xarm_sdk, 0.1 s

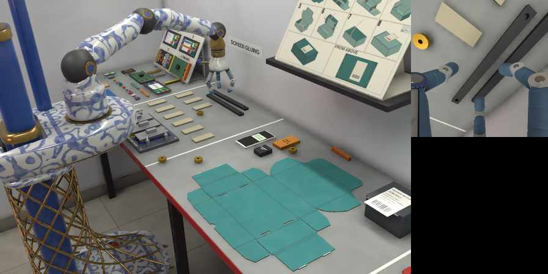R 663 149 80, -1 -1 -100, 99 12 -1, 67, tips 0 -44 147, 35 20 146, -35 20 145. Base. Camera -217 -1439 808, 39 79 -47, 87 -48 -7
arm.set_servo_cartesian([663.0, 149.0, 80.0, -179.3, 0.4, 96.8])
arm.set_gripper_position(403)
arm.move_thumb(0.0, -44.0, 146.7)
arm.move_index(35.5, 20.5, 146.0)
arm.move_middle(-34.7, 20.2, 145.4)
base.move(0.0, 0.0, 0.0)

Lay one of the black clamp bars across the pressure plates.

arm.set_servo_cartesian([680.8, 146.0, 51.6, -180.1, -0.2, 91.8])
arm.set_gripper_position(415)
arm.move_thumb(0.0, -43.0, 145.7)
arm.move_index(37.5, 21.5, 146.0)
arm.move_middle(-37.7, 21.2, 145.4)
base.move(-0.1, 0.0, 0.0)
